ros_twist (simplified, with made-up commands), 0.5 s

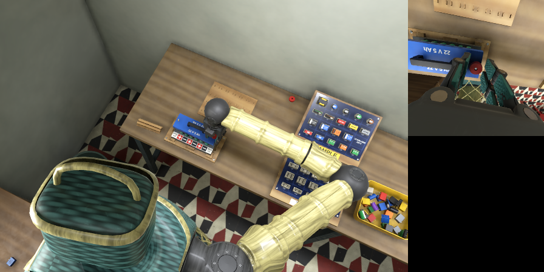R 559 -47 922, 0 0 -100, -24 -97 0, 33. Base. Camera 64 -168 2269, 33 11 -94, 34 -94 1

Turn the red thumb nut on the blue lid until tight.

twist: {linear: {x: 0.000, y: 0.001, z: 0.000}, angular: {x: 0.00, y: -0.01, z: 1.94}}
gripper: {position: 0.033}
cmd_vel: {linear: {x: 0.000, y: 0.000}, angular: {z: 0.000}}
